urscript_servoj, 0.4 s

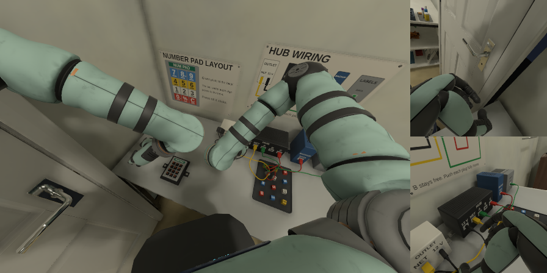R joints 95 42 -120 124 100 -123 -78, 411 -243 132, 73 -14 -67, -32 -93 -16, 41, tips 13 3 98, 13 75 98, 5 37 62. L joints 120 24 -105 115 147 -128 -51, 381 105 277, 76 36 -54, 59 -72 36, 5, tips 14 -27 90, 15 -52 92, 5 -36 62. Torso joints 297. Base. Head -15 47. Camera 107 -22 621, 61 -18 -78, -26 -97 2
servoj([1.6527, 0.7360, -2.0901, 2.1700, 1.7422, -2.1529, -1.3585]) # right
rq_move(127) # right
set_thumb([0.013, 0.003, 0.098]) # right
set_index([0.013, 0.075, 0.098]) # right
set_middle([0.005, 0.037, 0.062]) # right
servoj([2.0973, 0.4252, -1.8367, 2.0014, 2.5673, -2.2358, -0.8957]) # left
rq_move(239) # left
set_thumb([0.014, -0.027, 0.090]) # left
set_index([0.015, -0.052, 0.092]) # left
set_middle([0.005, -0.036, 0.062]) # left
set_torso([0.297])
set_base([0.000, 0.000, 0.0000])
set_head([-0.2605, 0.8175])

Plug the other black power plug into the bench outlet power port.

servoj([1.7403, 0.5843, -2.2777, 2.3830, 1.7179, -2.3168, -1.0871]) # right
set_index([0.013, 0.075, 0.099]) # right
rq_move(238) # left
set_thumb([0.014, -0.026, 0.090]) # left
set_index([0.015, -0.053, 0.092]) # left
set_base([0.000, 0.000, 0.0005])
